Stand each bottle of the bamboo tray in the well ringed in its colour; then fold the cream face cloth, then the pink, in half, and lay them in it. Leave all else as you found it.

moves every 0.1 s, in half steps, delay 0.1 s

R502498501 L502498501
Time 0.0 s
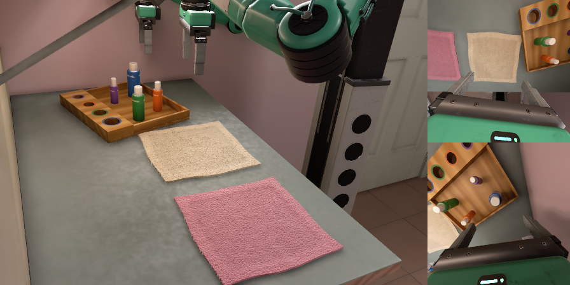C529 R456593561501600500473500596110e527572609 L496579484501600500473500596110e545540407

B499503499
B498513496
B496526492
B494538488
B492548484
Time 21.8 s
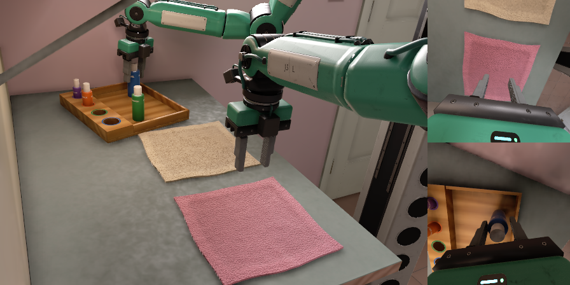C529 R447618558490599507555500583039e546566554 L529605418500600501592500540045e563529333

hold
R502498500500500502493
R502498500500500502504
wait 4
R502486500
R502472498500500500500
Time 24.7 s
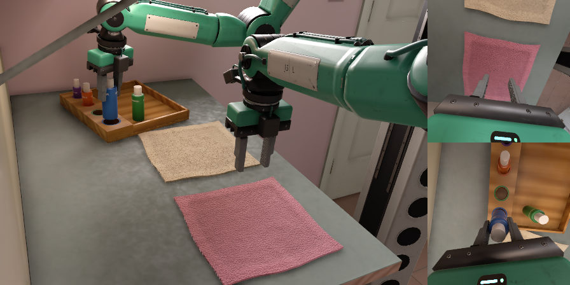C529 R443608495490599507555500583039e536563521 L529605418500600501592499540045e563529333

R502498500
hold
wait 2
R504500503
R506504503
R504514503
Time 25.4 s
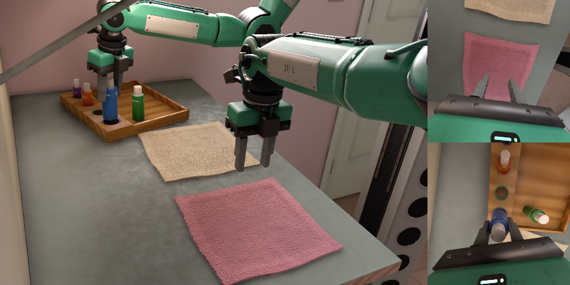C529 R443608495490599507555500583039e536563521 L529605418500600501592499540045e563529333

R504524501
R502530500
R502532500
R502528502
R504522503
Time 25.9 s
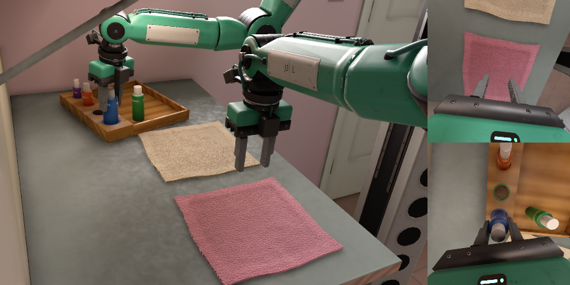C529 R443616495490599507555500583039e537563520 L529605418500600501592499540045e563529333

R502510502
R502502502
hold
hold
R502502502500500500523
hold
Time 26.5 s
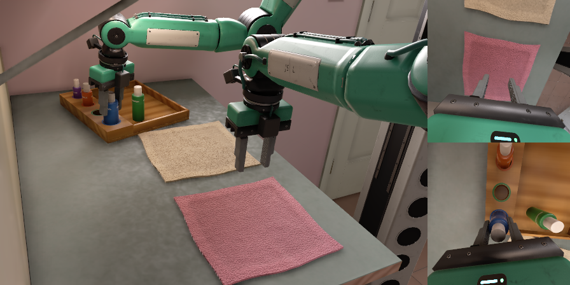C529 R443618495490599507555500583039e537563520 L529605418500600501592499540045e563529333

hold
hold
R502490502
R504480503
R502462502
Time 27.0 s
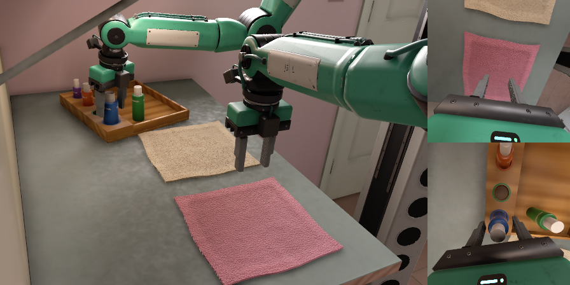C529 R443617495490599507555500583062e537563520 L529605418500600501592499540045e563529333

R502442500
R505430505
R514432516
R529450537e512510526
R545476560
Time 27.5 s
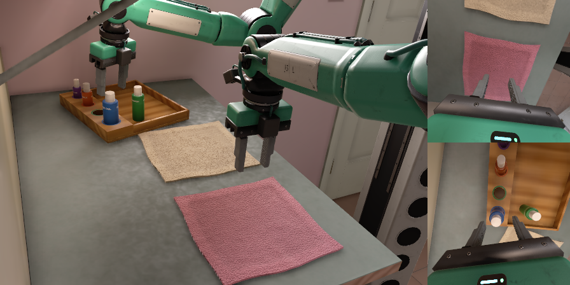C529 R444604496490599507555500583062e537563521 L529605418500600501592499540045e563529333

R555496573
R556502571
R546500556
R530500539
R517500521
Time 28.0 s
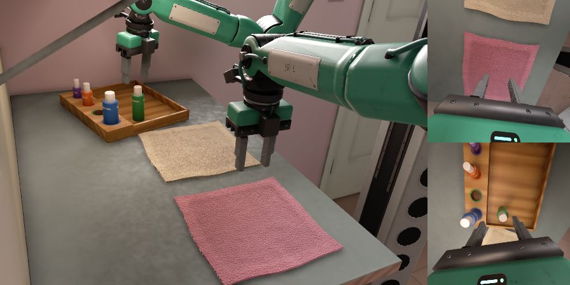C529 R456601512489599507555500583062e549570532 L529605418500600501592500540045e563529333

hold
hold
hold
hold
R502508502
R502522502
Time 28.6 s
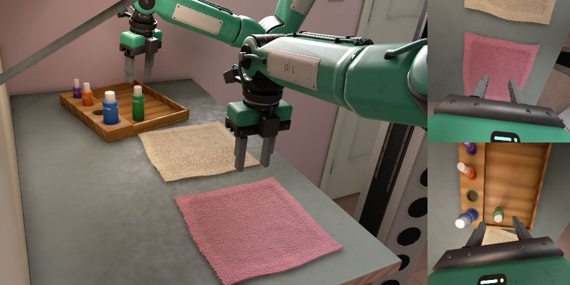C529 R458601515490599507555500583062e551570534 L529605418500600501592499540045e563529333

R502542502
R500554502
R500562500
R500560500
R500546502
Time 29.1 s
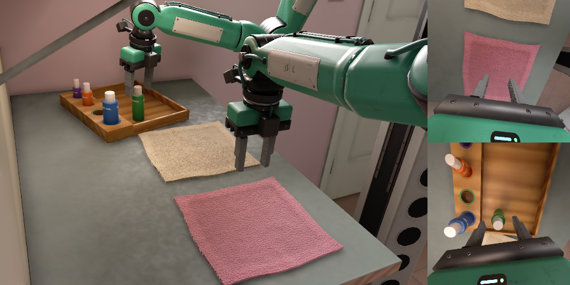C529 R458611515490599507555500583062e553571533 L529605418500600501592500540045e563529333

R500528502
R502512502
R504504501
hold
R502498500500500500466
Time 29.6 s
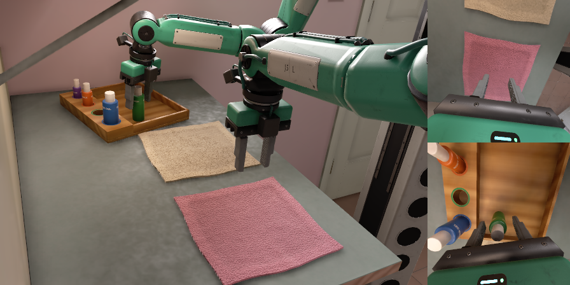C529 R458620515490599507555500583062e554571533 L529605418500600501592499540045e563529333

hold
R500498502
hold
hold
hold
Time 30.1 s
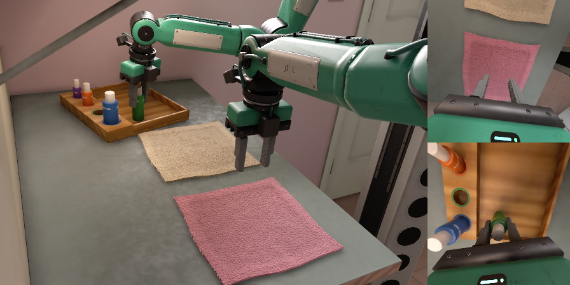C529 R458620515490599507555499583033e553571533 L529605418500600501592499540045e563529333

R502486502498500500494
R502470502
R500450500
R492442499
R460458496
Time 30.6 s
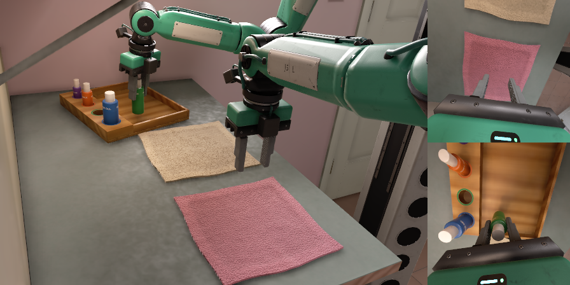C529 R457613514490599506555500583033e553571533 L529605418500600501592499540045e563529333

R427482489
R410496482
R413500476
R429500475
R447498476
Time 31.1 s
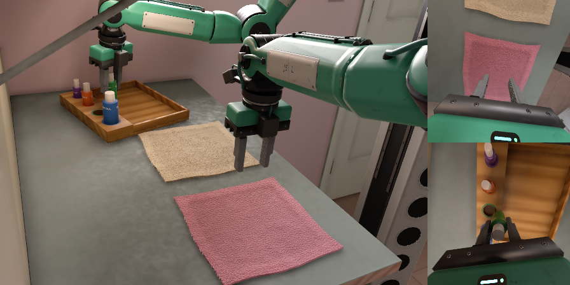C529 R438610510491599507555499583033e535563529 L528605418500600501592499540045e563529333

R474498486
R493498495500500502500
hold
hold
hold
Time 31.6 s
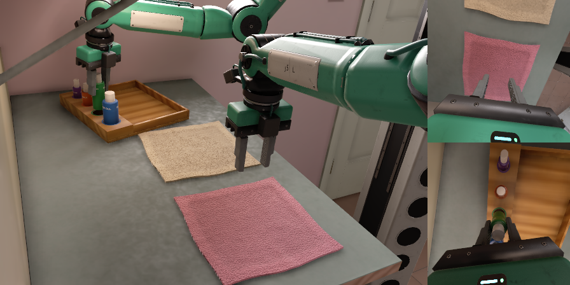C529 R432610507490599507556500583033e528558526 L529605418500600501592500540045e563529333

R502502502
R499506504
R499514504
R502522502
R504530503
R502532502
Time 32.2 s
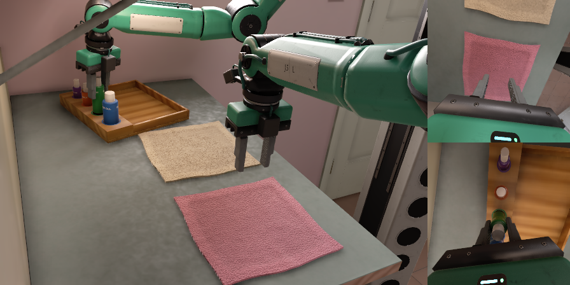C529 R432614508490599507556500583033e528558526 L529605418500600501592499540045e563529333

R502528502
R502520500
R502510500
hold
hold
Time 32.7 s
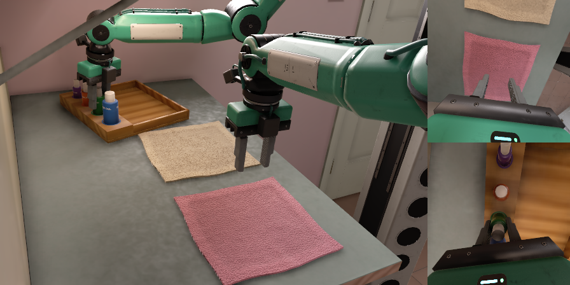C529 R432620508490599507556500583033e528558525 L529605418500600501592499540045e563529333

R502500502500500500523
hold
hold
hold
R504490501 L501500506
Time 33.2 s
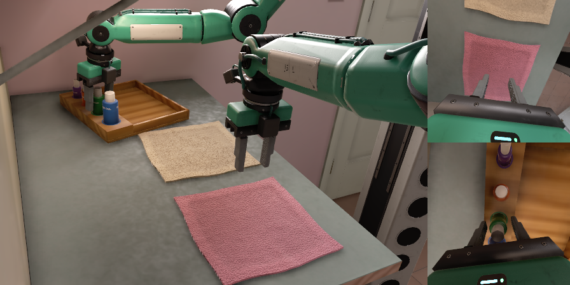C529 R432621508490599507556500583056e528558525 L529605418500600501592499540045e563529333

R504478501 L496502516
R502458502 L489508535
R502434502 L477512555
R508422501500502500500e497498508 L470518574
R520424501498504500500 L464522586
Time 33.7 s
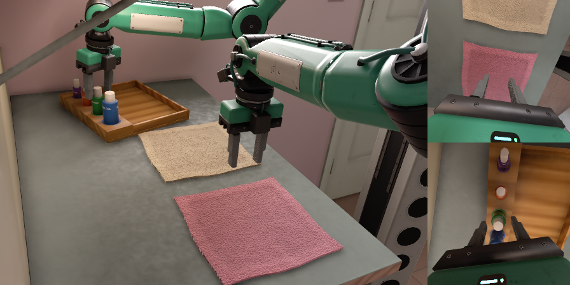C529 R432610508490599507556500583056e528558526 L525608426500600501592499540045e559533339

R546444501498512498500 L464524592
R582472496496522497500 L462522591
R606492492495530495500 L464520588e451528583
R617500492495532495500 L468520578500500502500e458520576
R614506493495532495500 L476516563
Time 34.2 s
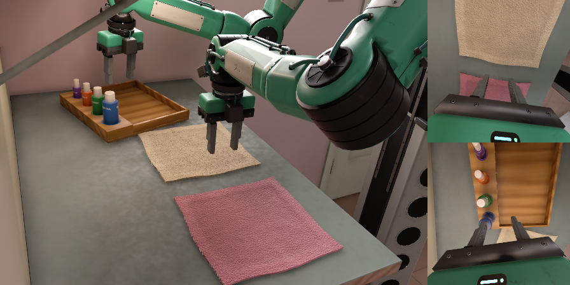C529 R450600507493600505569501572056e540565525 L515614449500600501592499540045e545543360

R610516493495530495500 L485510542
R606530494497530493495 L492504523
R602544492497528493500
R594552492497526495491
R586554493496524497500
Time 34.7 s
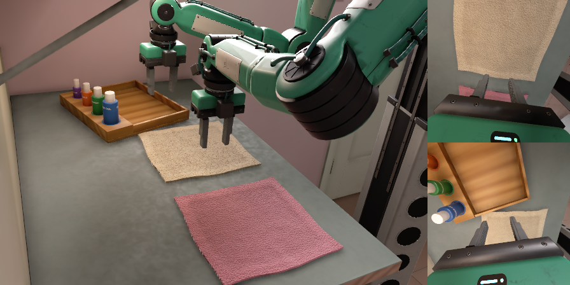C529 R478607505498600502586501551047e565573520 L511616457500600500592500540045e541546370

R569546497496520497500e566508492
R547532497498512498500
R524516500498506498500
R510504500
R504500501
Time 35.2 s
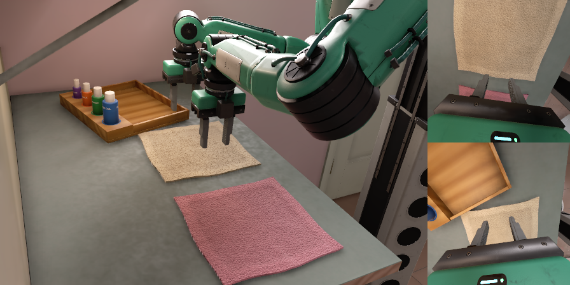C529 R491616504500600500592500540047e581575518 L512616457500600501592500540045e541546370

hold
hold
hold
R502508500 L502510500
R502522500 L504522499500498500500
R504542501500498500500 L506536499500496500500
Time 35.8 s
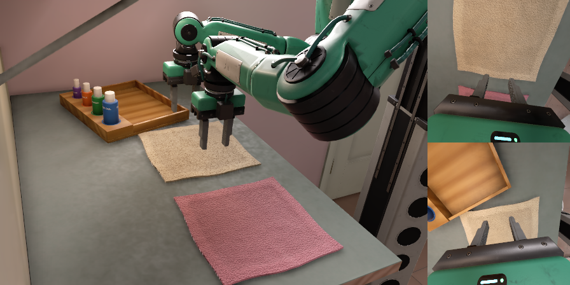C529 R491617504500600500592500540047e582575518 L511617457500600501592500540045e541546370

R504554499500496502500 L506546499
R504550499500496502500 L506546499500498500500
R504540501 L504538499
R502530502 L502528498
R502526502 L502524500
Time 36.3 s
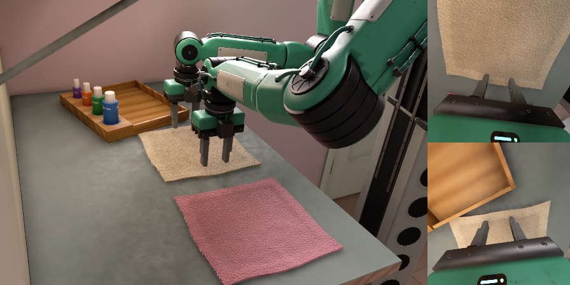C529 R492630504500600500591500542047e583576519 L513629457500600501591500542045e544550372

R500522500 L502522500
R502518500 L502518500
R502512500500500500497 L502510500
R502512500500500500496
R502512500500500500509
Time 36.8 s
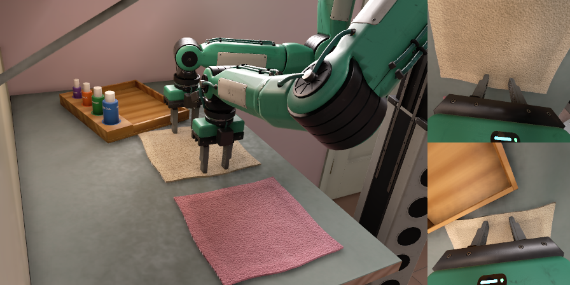C529 R492633504500600500591500542045e583575519 L513632457500600501591500542045e545551373

hold
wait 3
R502510500500500500490 L502504500500498500490
R502508500500500500490 L500502500500498500490
R502506500500500500490 L500502500500500500490
R502506500500500500490 L500502500500500500490
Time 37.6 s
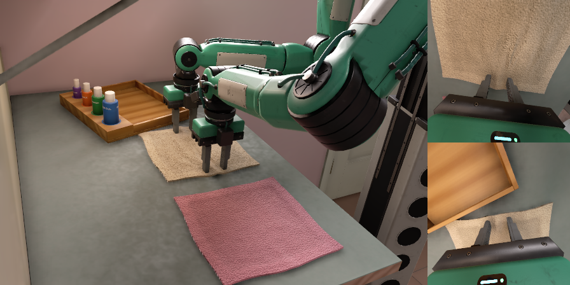C529 R491633503500600501591500542037e583576519 L513632457500600501590500543036e545551373

R504506501500500500490 L500502500500500500490
R504508501500500500490 L502502500498500500490
R506506503500500500490 L502502500498500502490
R506506503500500500490 L502502500500500502492
R506506503500500498493 L502500500500500500492
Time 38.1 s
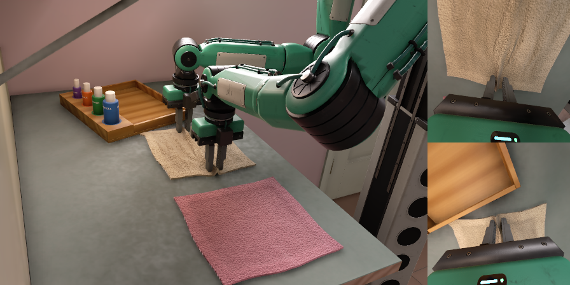C529 R491633503499600501591500542013e583576519 L513632457500600500591500542017e545551374

R506506503500500498494 L502500498500500500495
R508506503
hold
hold
L502502500
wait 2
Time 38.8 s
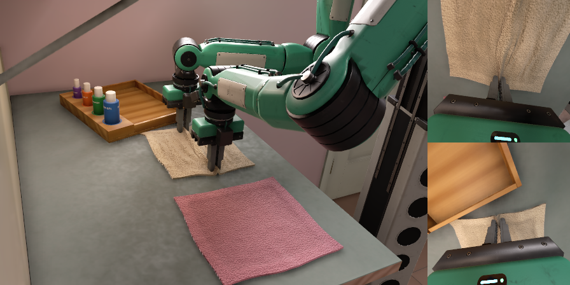C529 R491633503499600500591501542008e583576519 L512632457499600501591500542005e545551373

R506494503 L500488500
R504478501 L498474500
R500452498 L494450499e481480489
R497430495 L492430499
R491420493e479496495 L488420498
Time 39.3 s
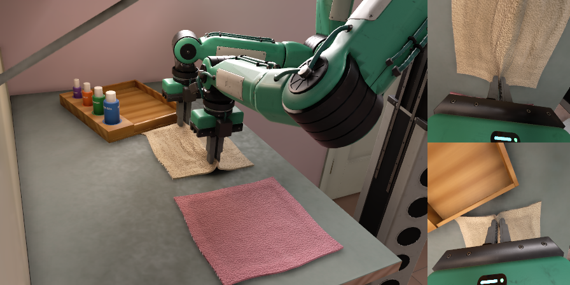C529 R490626503500600501591500542006e583576518 L511625457499600501591500542005e544549372

R489418492e471496493 L484420498
R481416491e461494490 L479418495
R475422490500502500490 L473422492
R471448489 L469450489500502500500
R479484493 L475484492
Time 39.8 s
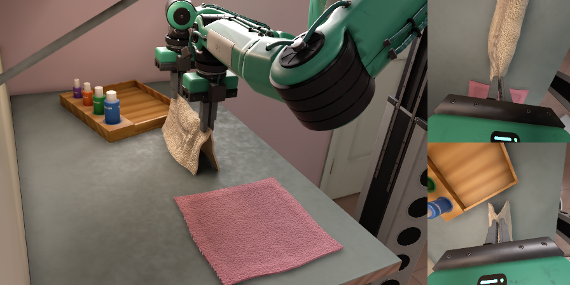C529 R485606500500600501591500541005e575574516 L505605455499600501591500542005e538541368

R505514505 L504514503500502500500
R536530518 L536532518
R553536524 L555538525
R557536525 L557536525
R553536524 L555536525
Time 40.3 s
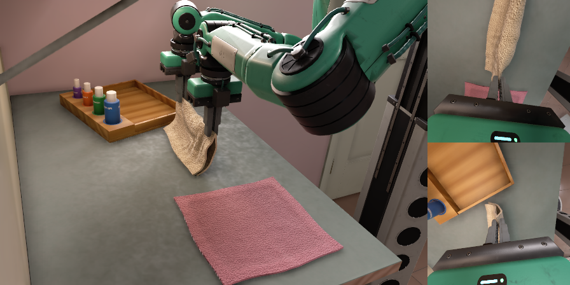C529 R491611503500600501591500541005e579575517 L510610457499600501591500541005e539543369

R551538524 L551538524
R549540524 L549540522
R549544522 L549542522
R545546521 L545544521
R542546519 L544548519e515520519
